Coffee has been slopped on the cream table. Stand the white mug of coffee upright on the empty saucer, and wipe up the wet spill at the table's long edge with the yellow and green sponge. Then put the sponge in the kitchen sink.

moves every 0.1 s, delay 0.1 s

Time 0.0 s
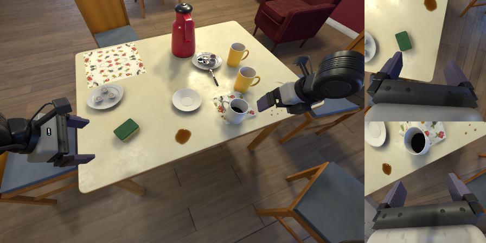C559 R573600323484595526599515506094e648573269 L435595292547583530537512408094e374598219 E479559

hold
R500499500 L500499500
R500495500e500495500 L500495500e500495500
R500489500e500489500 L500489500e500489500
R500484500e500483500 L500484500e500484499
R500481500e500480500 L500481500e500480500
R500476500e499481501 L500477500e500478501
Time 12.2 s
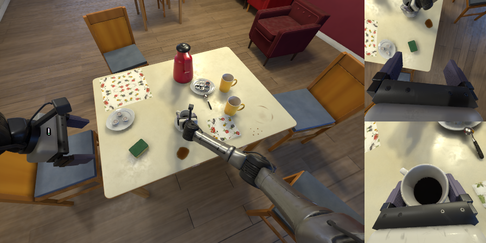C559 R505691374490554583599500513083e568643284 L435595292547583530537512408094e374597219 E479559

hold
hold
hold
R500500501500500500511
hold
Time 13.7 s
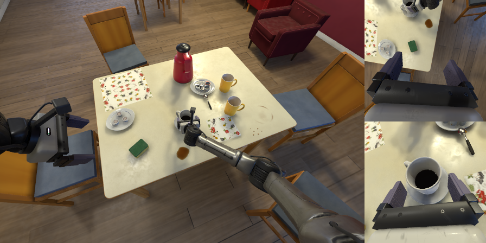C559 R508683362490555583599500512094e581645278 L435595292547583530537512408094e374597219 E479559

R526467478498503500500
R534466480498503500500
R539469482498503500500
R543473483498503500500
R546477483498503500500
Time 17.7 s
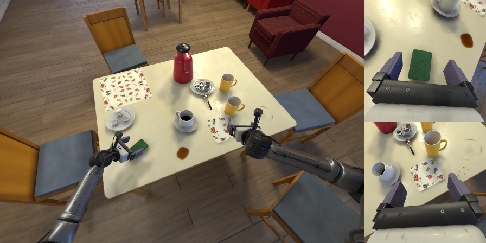C559 R566654337501561579600500498094e637616263 L438686326554558561575500434094e406641218 E479559

L501503502501500500488
L502508504
L504516507500501500500
L505521509
L505523510
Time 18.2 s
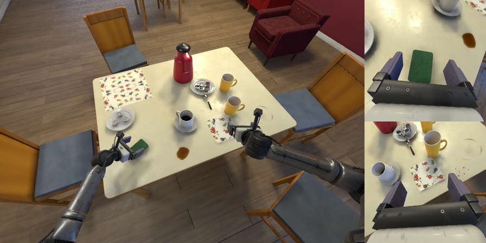C559 R566654337501561579600500498094e637616263 L439691328554557561575500434084e411642222 E479559

L504522508
L503520505
L501517502
L500512500
L500508500
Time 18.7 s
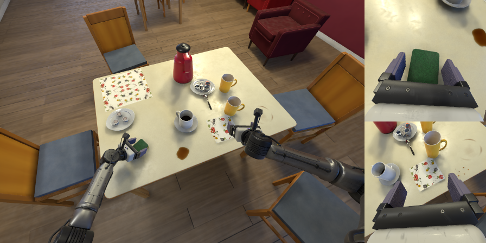C559 R566654337501561579600500498094e637616263 L441701331555557561575500434082e419643228 E479559

hold
hold
L500500500
L499500500500500500460
L500500500500500500460
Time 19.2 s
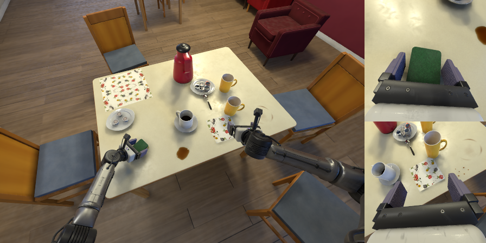C559 R566654337501561579600500498094e637616263 L441703332554557561575500434082e419643229 E479559

L500500500500500500460
hold
L500500500500500500460
L500500500
hold
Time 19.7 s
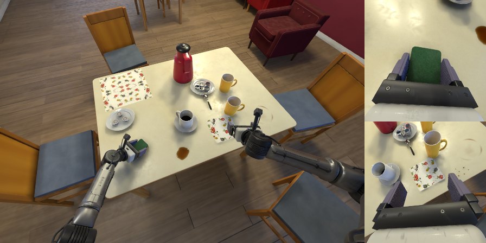C559 R566654337501561579600500498094e637616263 L441703332554557561575500434059e419643229 E479559

hold
hold
hold
hold
hold
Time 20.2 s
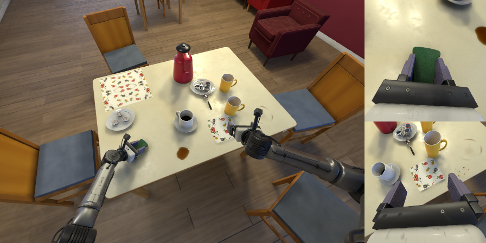C559 R566654337501561579600500498094e637616263 L441702332554557561575500434044e419643228 E479559

L502496498
L506491497
L513483495
L520477493
L529480489500499500500e493506483
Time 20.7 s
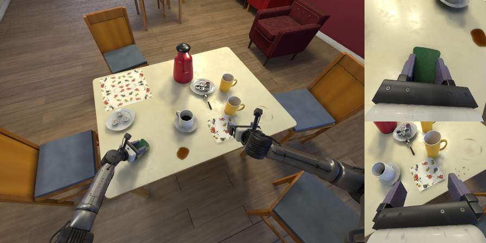C559 R566654337501561579600500498094e637616263 L445697330554557561575500434043e415644224 E479559

L536486486
L543493484
R501499500 L544498484500499499500
L544501485
L542502485
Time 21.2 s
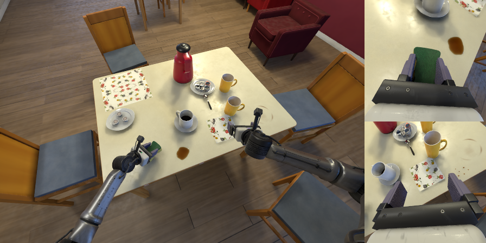C559 R566653337501561579600500498094e638615263 L465692322553557562576500435043e419649217 E479559

L536506487
L528511489500499500500
L522515492
L518517494
L512515496
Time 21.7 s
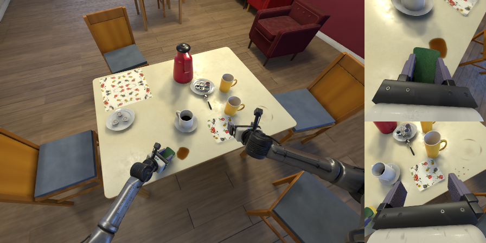C559 R566653337501561579600500498094e638615263 L482697317553557563577500436043e428654213 E479559

L507510497
L502505499
hold
hold
L500500500
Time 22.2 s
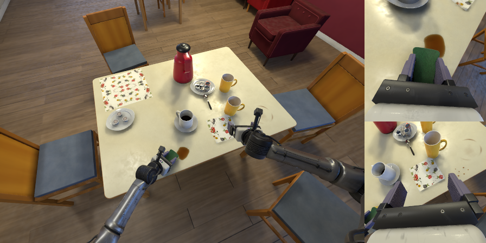C559 R566653337501561579600500498094e638615263 L484701316553557563577500436043e430654213 E479559

hold
L501503500500499500500
L503507502
L509507504
L515506506
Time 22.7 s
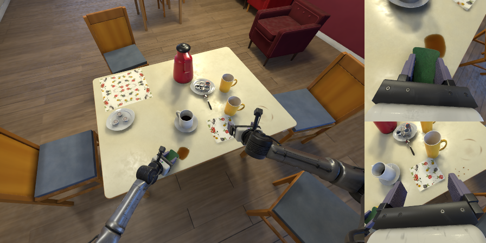C559 R566653337501561579600500498094e638615263 L485702316552557563577500437044e432655214 E479559

L521504507
L524503508
L525503508
L525503508
L524502508
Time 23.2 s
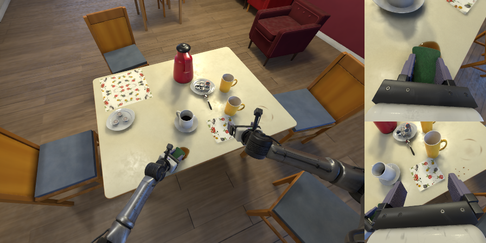C559 R566653337501561579600500498094e638616263 L495703320552557564577500437044e441655219 E479559

L524502508
L525503508
L525503507
L524502507
L523502507
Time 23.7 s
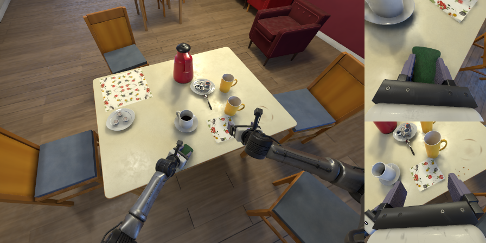C559 R566653337501561579600500498094e638616263 L507703325552557564577500437044e451653225 E479559

L522502509
L518502512
L509502515
L499502516
L490502512
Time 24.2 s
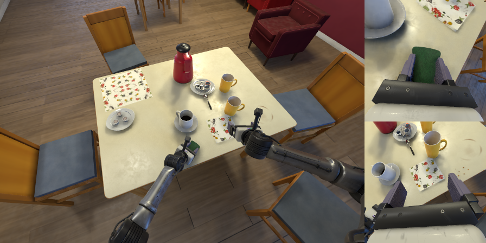C559 R566653337501561579600500498094e638616263 L514703331552557563577500436044e457649233 E479559

L483502506500500501500
L478503498
L474503492
L473503489
L473503489
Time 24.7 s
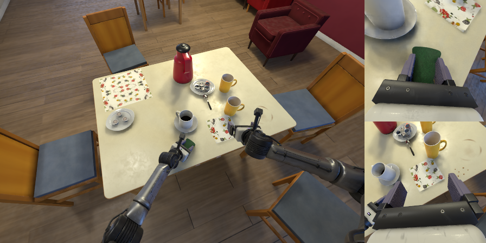C559 R566653337501561579600500498094e638615263 L505703332552557564577500436044e449650231 E479559

L474503489
L474503489
L474503489
L474502489
L476497489
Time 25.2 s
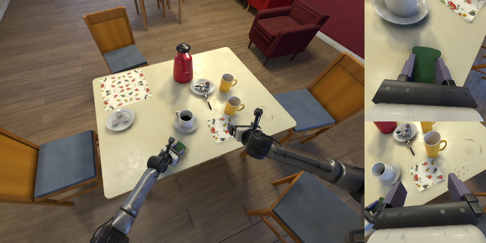C559 R566653337501561579600500498094e638615263 L492703327552557564577500437044e438652224 E479559

L478490490
L481477490
L483466490500499500500
L482467485500496500500
L479474477500492500500
